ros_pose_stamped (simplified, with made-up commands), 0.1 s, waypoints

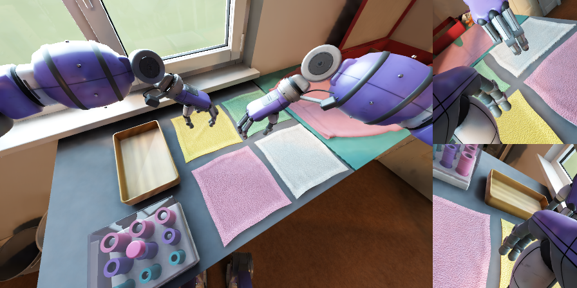R 473 -125 140, 0 0 -100, -11 99 0, 51, tips 15 14 125, 23 80 126, 7 80 125, -10 40 66. L 520 51 133, -2 -2 -100, -22 98 -1, 51, tips 15 -14 125, 24 -80 125, 7 -80 125, -10 -40 66. Base. Head 0 55. Camera 181 0 495, 57 0 -82, 0 -100 0
right_pose: {position: {x: 0.4726, y: -0.1250, z: 0.1398}, orientation: {x: 0.054, y: -0.999, z: 0.002, w: 0.001}}
right_gripper: {position: 0.0513}
right_thumb: {thumb_x: 0.0147, thumb_y: 0.0137, thumb_z: 0.1247}
right_index: {index_x: 0.0233, index_y: 0.0800, index_z: 0.1259}
right_middle: {middle_x: 0.0065, middle_y: 0.0801, middle_z: 0.1252}
right_ring: {ring_x: -0.0098, ring_y: 0.0402, ring_z: 0.0656}
left_pose: {position: {x: 0.5195, y: 0.0506, z: 0.1329}, orientation: {x: 0.109, y: -0.994, z: 0.007, w: 0.011}}
left_gripper: {position: 0.0509}
left_thumb: {thumb_x: 0.0148, thumb_y: -0.0136, thumb_z: 0.1246}
left_index: {index_x: 0.0240, index_y: -0.0795, index_z: 0.1253}
left_middle: {middle_x: 0.0065, middle_y: -0.0795, middle_z: 0.1252}
left_ring: {ring_x: -0.0100, ring_y: -0.0398, ring_z: 0.0656}
base: {forward: 0.0000, left: 0.0000, turn_left: 0.000}
head: {pan: -0.002, tilt: 0.961}

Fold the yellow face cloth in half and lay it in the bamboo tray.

right_pose: {position: {x: 0.4966, y: -0.0680, z: 0.1169}, orientation: {x: 0.116, y: -0.993, z: -0.002, w: 0.000}}
right_gripper: {position: 0.0514}
right_thumb: {thumb_x: 0.0148, thumb_y: 0.0135, thumb_z: 0.1247}
right_index: {index_x: 0.0233, index_y: 0.0802, index_z: 0.1259}
right_middle: {middle_x: 0.0065, middle_y: 0.0799, middle_z: 0.1252}
right_ring: {ring_x: -0.0099, ring_y: 0.0406, ring_z: 0.0651}
left_pose: {position: {x: 0.5806, y: 0.0602, z: 0.1122}, orientation: {x: 0.126, y: -0.992, z: 0.006, w: 0.007}}
left_gripper: {position: 0.0510}
left_thumb: {thumb_x: 0.0149, thumb_y: -0.0137, thumb_z: 0.1246}
left_index: {index_x: 0.0240, index_y: -0.0796, index_z: 0.1252}
left_middle: {middle_x: 0.0065, middle_y: -0.0795, middle_z: 0.1246}
left_ring: {ring_x: -0.0099, ring_y: -0.0398, ring_z: 0.0657}
base: {forward: 0.0002, left: 0.0001, turn_left: 0.000}
head: {pan: -0.005, tilt: 0.960}
